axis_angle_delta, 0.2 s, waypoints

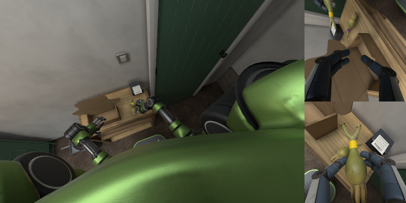R 450 -11 165, 62 30 -73, 71 -61 35, 33, tips 0 -26 145, 12 20 146, -12 27 146. L 390 278 203, 51 -53 -68, -47 49 -73, 26, tips 0 22 145, 12 -21 146, -12 -21 146. Base. Camera 88 -19 1027, 38 -13 -92, -33 -95 0

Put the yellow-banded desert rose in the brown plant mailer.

right position: -0.8 1.9 0.7; rotation: -0.32 -0.29 0.90 17.2; gripper: 1.8; thumb: 0.0 0.9 -0.2; index: 0.0 -0.7 -0.2; middle: 0.0 -0.8 -0.2
left position: 0.0 0.0 0.0; gripper: 2.6; thumb: 0.0 0.0 0.0; index: 0.0 0.0 0.0; middle: 0.0 0.0 0.0
